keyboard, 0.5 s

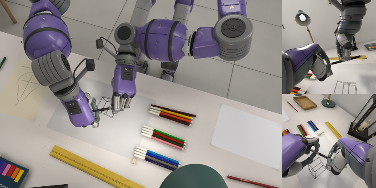R -119 731 300, 23 90 37, 18 34 -92, 0, tips 17 36 106, 19 53 108, 6 45 63, -10 43 56. L -68 724 301, -25 81 -53, -19 50 85, 0, tips 16 -36 106, 19 -53 108, 7 -45 63, -10 -43 56. Camera 795, 2 90 44, 100 -2 0

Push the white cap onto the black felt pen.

R> thumb 1 3 -2 index 2 -3 -3 L> a11 f1 s2 thumb 1 -3 -3 index 1 2 -3
